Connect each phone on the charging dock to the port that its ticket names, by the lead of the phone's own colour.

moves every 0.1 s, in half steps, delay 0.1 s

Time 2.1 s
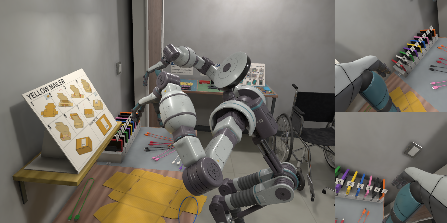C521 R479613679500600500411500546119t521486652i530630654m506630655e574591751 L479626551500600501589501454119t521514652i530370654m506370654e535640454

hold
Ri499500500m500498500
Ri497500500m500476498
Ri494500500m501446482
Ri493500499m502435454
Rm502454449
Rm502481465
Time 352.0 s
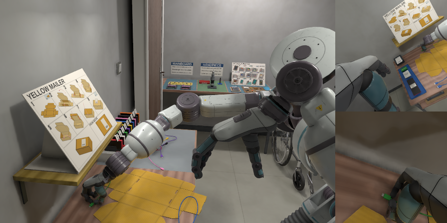C521 R419709496497600492408500538000t524544632i527571634m509554593e529609558 L539588384499600500600501493119t521514652i530370654m506370654e624606317

Rt504523487i505479487
Rm500500496
Rt503519490i503482490m500500496
Rm500500496
Rt504520489i504481489m500500496
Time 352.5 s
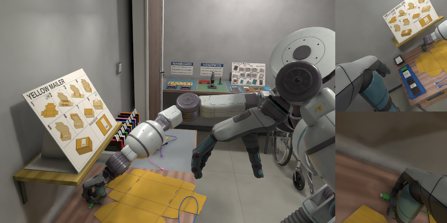C521 R419709496497600492408500538000t524549631i528566633m509554586e529609558 L539587384499600500600501493119t521514652i530370654m506370654e624606317

Rt504521488i504480488m500500496
Rm500500496
Rt504522487i504480487m500500497
R500508500m500501497
R500506500i504479486
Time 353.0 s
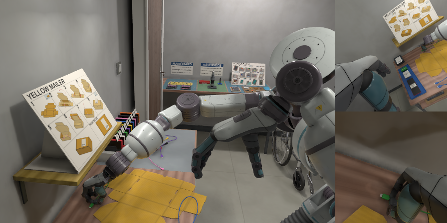C521 R419709496497600492408500538000t524549632i528565634m509554580e529609558 L539587384499600500600501492119t521514652i530370654m506370654e624606317

R500500500m500501499
R503492500t504523486
R508484499
R520480498t504520488i504481488m500501499
R535482497t503517490i503484490m500501498e502468524
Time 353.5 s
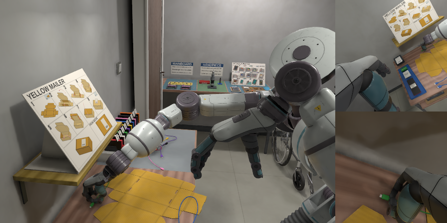C521 R420707495497600492408500538000t524549633i528565635m509556579e529607559 L538588384500600500600500493119t521514652i530370654m506370654e624606317

R538484497t502513493i502488493m500501497
R532488497t502513493m500500499
R521494496t502514492i502487492m500500501
Rt501512494i500489494
hold
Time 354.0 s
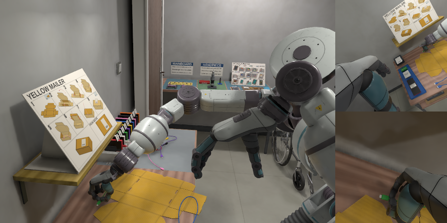C521 R428704495496600492408500538000t525549633i529565635m509557577e529601564 L539587384499600500600501493119t521514652i530370654m506370654e624606317

Rm500499501
Rt499513493i495492495
hold
R506500499i497491494
R511500499t502513493i500489493
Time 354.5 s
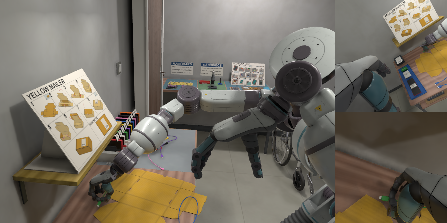C521 R428704495497600492408500538000t523549634i529564636m509556578e529601564 L539588384499600500600501493119t521514652i530370654m506370654e624606317

R528498497
R553496493
R579496490
R593494489t503516492i502486491
R597492492500502497500t504518490i503484489
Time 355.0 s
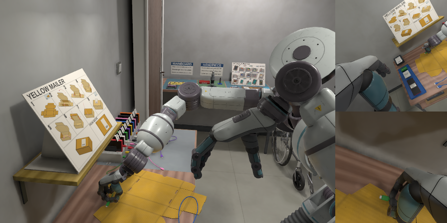C521 R441703493496600492408500538000t523549634i528564636m509556578e530598570 L539588384500600501600501492119t521514652i530370654m506370654e624606317

R596492504499504494500t504520488i503482487
R588488521496508489500t505523486i504479485
R578480543492512484500t506525484i505478483e524472564
R572476561489516479500t506526483i505477482e531470575
R566472572487518477500
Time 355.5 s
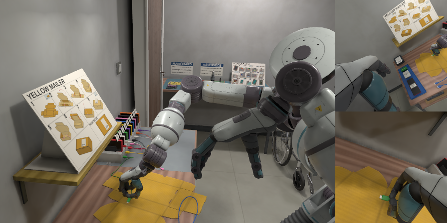C521 R464699498503599488411508544000t523550634i528564636m509556578e534592583 L539588384499600501600501492119t521514652i530370654m506370654e624606317

R562474576486520476500
R558474581486520476500
R550474585484520478500
R544476590483518479500e561488591
R539478594480518480500
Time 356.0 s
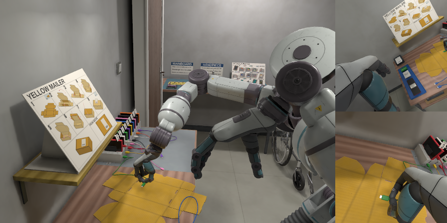C521 R479693518517595473423530557000t523550634i528564636m509556578e546588606 L539588384499600501600501492119t521514652i530370654m506370654e624606317

R537476595480520480500
R537478595480520480500
R536478594481520482500
R536478594481520482500e579504574
R536478594481518482500e579500567
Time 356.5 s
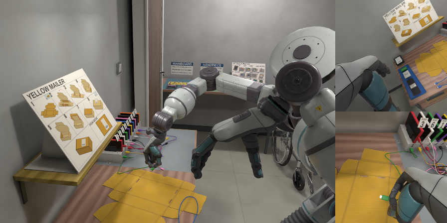C521 R489687541525585454440551562000t523550634i528564636m509556578e565588628 L539588384499600501600501492119t521514652i530370654m506370654e624606317

R532480596481518482500e579508562
R523478597478518486500e581508556
R519490599478520486500e577514550
R510486601477520490500t506524484i505478483
R511498603477520487500t505521487i504481486
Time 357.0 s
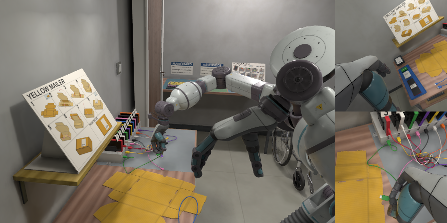C521 R496681565526571435459569559000t523550634i528564636m509556578e585590644 L539588384499600501600501493119t521514652i530370654m506370654e624606317

R504486602476518492500t505520488i504482487
R507490602476518492500t504517490i503484489e557516527
R508490600476520492500t503514492i502487492m500501499e551512522
R499488598476520492500t503513493i502488493e540512516
R487486594476520492500i502488492e519508508
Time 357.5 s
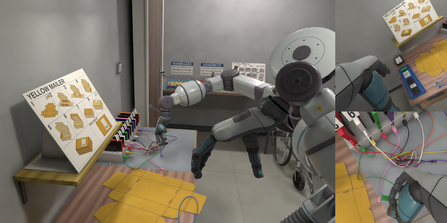C521 R497678591518553417475584549000t523550634i529564636m509556578e602595653 L539587384499600501600501492119t521514652i530370654m506370654e624606317

R471488586476518492500i501488492m500500501e500514500
R447480578475520496500e481514492
R437490565477520497500t504514492i503486491e458520485
R429496549476520499500t504517490i503484489e450520479
R431516533474520500500t505519488i504482487e450532476
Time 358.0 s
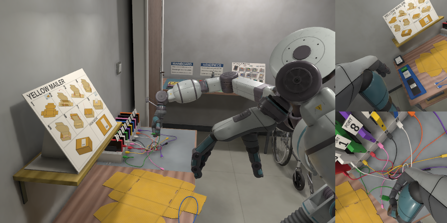C521 R485673611504533406486594532000t522550634i528565636m509556578e600598652 L539587384499600500600501493119t521514652i530370654m506370654e624606317

R430528519475520503500t505522486i504480485e450540473
R430536511475520503500t505524485i504478484e451544469
R431538507475520503500t506526483i505476482
R433538508478522503500
R434538507478520503500
